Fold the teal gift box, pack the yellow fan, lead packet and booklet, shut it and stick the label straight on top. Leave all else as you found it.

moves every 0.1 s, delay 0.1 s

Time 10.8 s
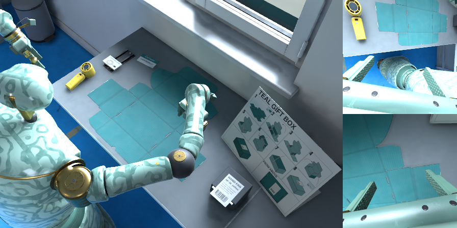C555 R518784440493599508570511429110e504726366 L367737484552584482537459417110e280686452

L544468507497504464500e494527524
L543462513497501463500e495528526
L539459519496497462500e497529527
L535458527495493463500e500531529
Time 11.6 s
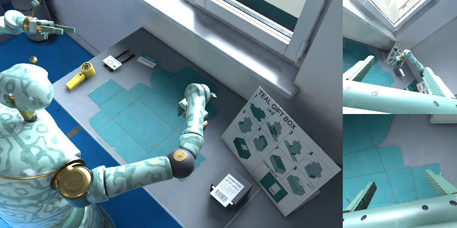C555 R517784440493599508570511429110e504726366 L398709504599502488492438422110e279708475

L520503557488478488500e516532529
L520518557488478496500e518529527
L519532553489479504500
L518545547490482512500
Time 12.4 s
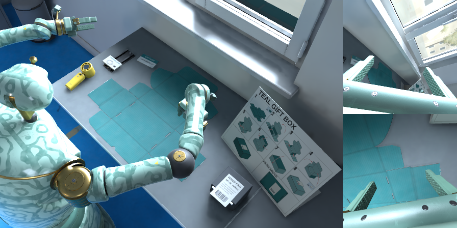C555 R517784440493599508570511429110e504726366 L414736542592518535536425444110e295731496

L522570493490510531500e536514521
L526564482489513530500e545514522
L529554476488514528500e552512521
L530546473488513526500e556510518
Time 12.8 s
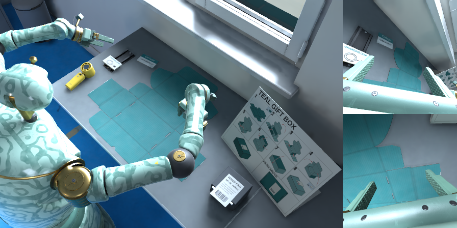C555 R517784440493599508570511429110e504726366 L424764539579559517558437448110e310737505

L529537472490511524500e559504515
L526530472492510524500e558502510
L523522473495509523500
L519516474497509521500
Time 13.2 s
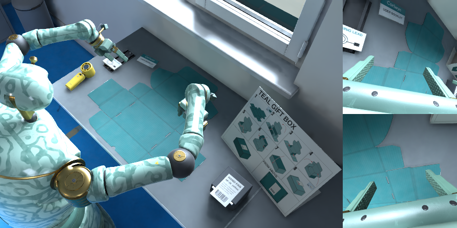C555 R517784440493599508570511429110e504726366 L436779528555584496569452446110e333739511

L515512477499509519500
L512508479501508517500e543496496
L511504482502507516500e539497494
L509502484502507514500e535495493
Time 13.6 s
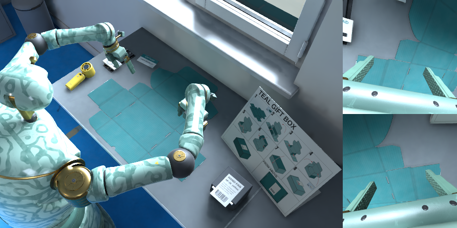C555 R517784440493599508570511429110e504726366 L443784519530595489573470438110e354738511

L507500487503506512500e530494493
L505498489503505510500
L504498491503504508500
L503498494502504506500
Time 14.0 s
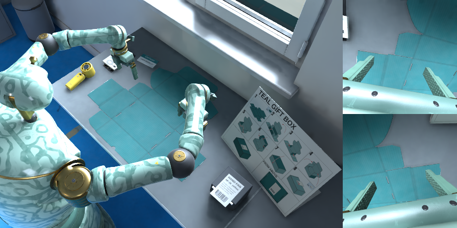C555 R517784440493599508570511429110e504726366 L446784513512599491571485431110e367735508

L502499496
L501499498501501502500
L500499499
hold
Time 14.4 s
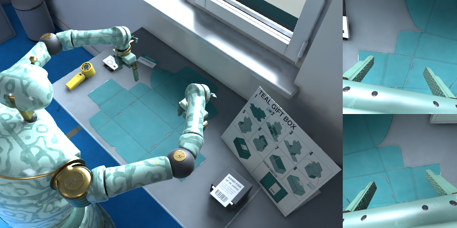C555 R517784440493599508570511429110e504726366 L447784512507599493570490429110e371734507

hold
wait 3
L498499499
hold
hold
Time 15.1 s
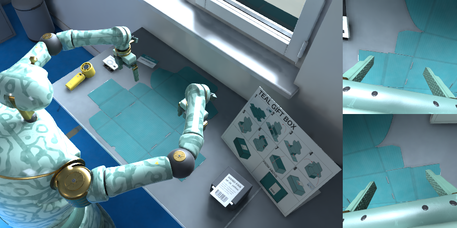C555 R517784440493599508570511429110e504726366 L447784512507599493570490429110e371734507

L500499500
hold
R499499500500500500460 L500499500500500500460
R500508501500500500460 L501508501500500499460
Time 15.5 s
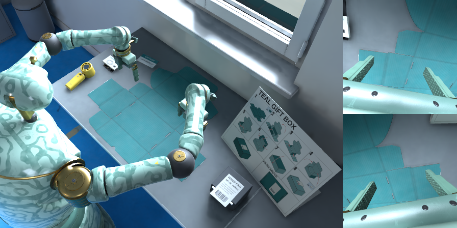C555 R517784440493599508570511429108e504726366 L446784512507599493570490429110e371734507

R501520504500500500460 L504520502500500499460
R502532507500500500474 L507531503500500500466
R503538509 L508536504
R503540508 L508539504
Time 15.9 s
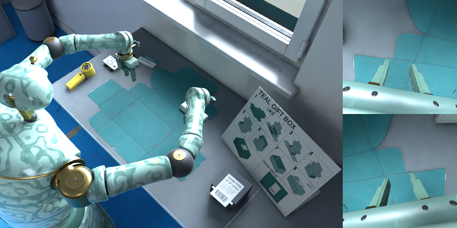C555 R518794442492599507570511429044e503730368 L449793513507599492570490429043e373738506

R503540508 L508539504500500499500
R502533506 L507532503
R500522504 L503522501
R498515501 L501515499
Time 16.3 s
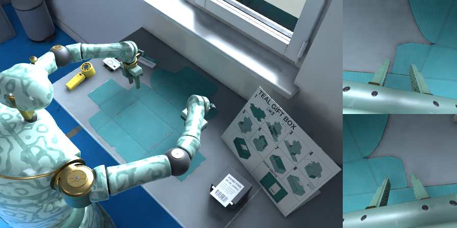C555 R519809445492599507570511429044e501740374 L452808515507599492570489429043e377746502

R498513500 L500513498
R499509500 L500509499
R500506500
hold
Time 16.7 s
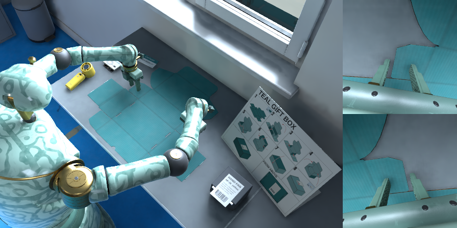C555 R519812446493599508570510429044e500742375 L452811515508599493570490429043e378749501

hold
R496504505 L504503495
R493502509 L508501491
R492501510 L508501490
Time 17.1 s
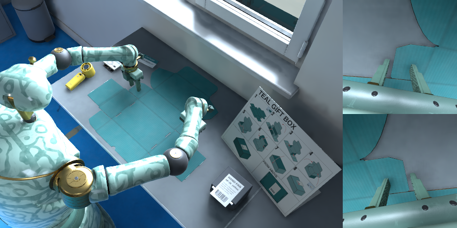C555 R519812446494600506569509428046e500742375 L452811514507600494570491429045e379749501

R494500507 L504500495
R496496505 L502496497
R495490505 L503490496
R494481506504499503500 L504480495496501497500
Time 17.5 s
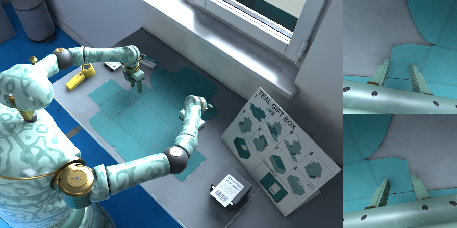C555 R518812448494600506569509429046e499742377 L453811513507600494570491429046e380749500

R492474507506499506500 L506473492494501494500
R488470511509500509500 L510470488491500491500
R484469515512500512500 L513470485488500489500
R480471519515500515500 L518471480485500486500
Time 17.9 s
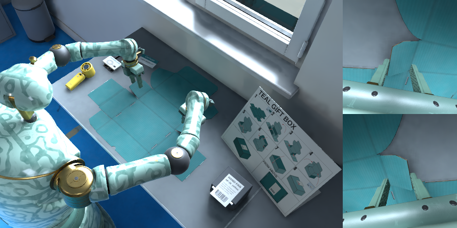C555 R516801450486598514568520430047e501738374 L456800511515598486569480430046e378745502

R477477522516499516500 L521476477484501485500
R474485525515499515500e500507498 L523484474484501485500
R472493527513500513500e498509503 L525492472486500487500
R472505527509500509500e496512509 L525503472490500492500
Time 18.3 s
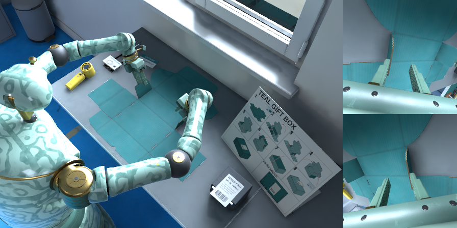C555 R507791459468589533562546437044e502738372 L464790502534588467561453437043e376746503

R475515525505500505500 L523513473
R480525520500500501500 L518525478499500501500
R485525515498500498500 L514525484502500502500
R489526509498500497500 L508526489502500502500
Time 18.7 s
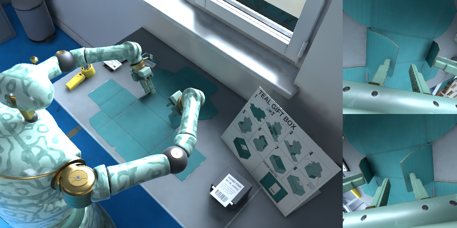C555 R498798468463585537560552439044e499743377 L473797493537585463560448439043e382751499

R493524506 L506524492
R496519503 L504519495
R497509500 L501509497501500500500
R498486492498500498500 L493486499502500502500
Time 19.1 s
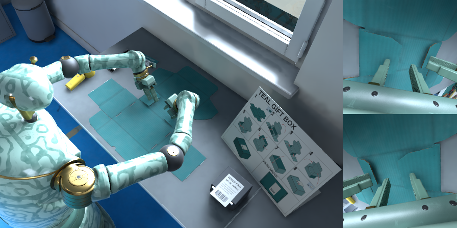C555 R495807471465587536561550438044e496748382 L476806490535586464560449438043e386755494

R497466483496500496500 L482464499504500504500
R496452468494500494500 L467452497507500506500
R493454454492500493500e517461464 L453455495508500508500
R491471440490500492500 L440472494509500509500
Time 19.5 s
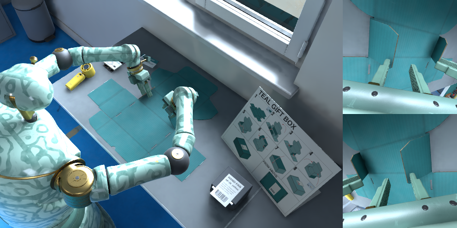C555 R494793461471591531564542435044e500740375 L467792489530591470563458435043e380749500

R490491431490500491500 L431491493509501510500
R490505428490499492500 L427506492509501510500
R489512428490499492500 L428513491509500510500
R485520431491500493500 L431521488508500509500
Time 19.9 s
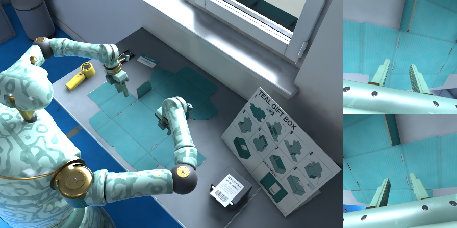C555 R490790434483597519568525431044e506730355 L439789486519597483568475431043e361741509

R482527437492500494500 L436527484506501508500
R480532447493500495500 L447532481504501507500
R480533460495500497500 L460533481503500505500
R486529478497500499500 L477530487502500503500
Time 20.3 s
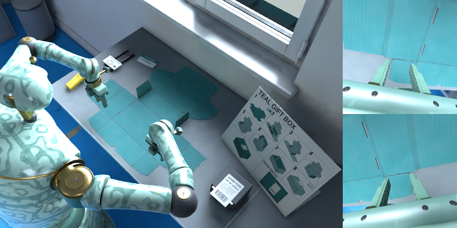C555 R483802410492599509569512429044e505732338 L415801479509599491569487429043e345743511

R493524493 L492524494
R498518500 L500518498
R499513501 L501513498
R499506500 L500507499
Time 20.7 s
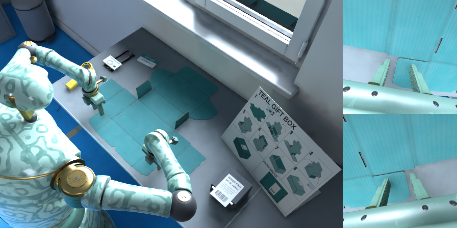C555 R480811407492599507569510429044e505737336 L412811477508599493569489429043e342748510

R499502499
hold
hold
R495501504 L506500492
R491501508 L510500486
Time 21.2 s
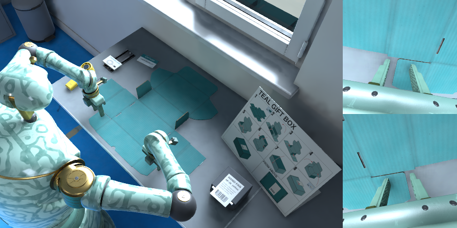C555 R480812407493599507570510429044e505738337 L412812476508599492569489429043e343749510

R492501507 L509500489
R496500504 L503499496
R496496503501499501500 L502495497
R496490504 L502489496499500499500
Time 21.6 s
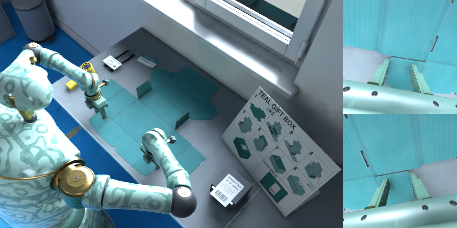C555 R478812408494600506569509429047e505738340 L415812473507600493570490429045e347750510

R495481505504500503500 L503481495497500497500
R493475507506500506500 L505476493494500495500
R489471510509500509507 L509472489491500491500
R485470514512500512500 L513470485488500488500
